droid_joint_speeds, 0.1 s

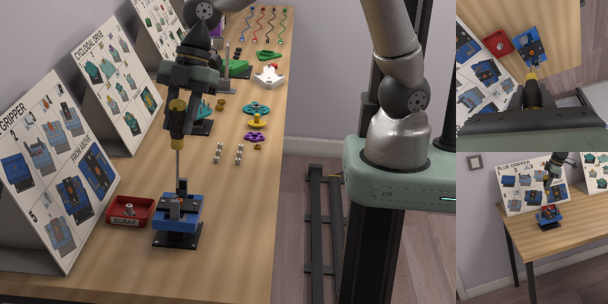R joints 65 19 1 101 23 45 -58, 337 -472 243, 38 -14 -91, 35 94 0, 33. Torso joints 492. Camera 1626 -270 765, -91 -7 -40, -10 99 4

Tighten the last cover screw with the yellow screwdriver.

[0.33, 0.44, 0.23, -0.69, -0.02, 0.78, -1.22, 0.79, 0.000]
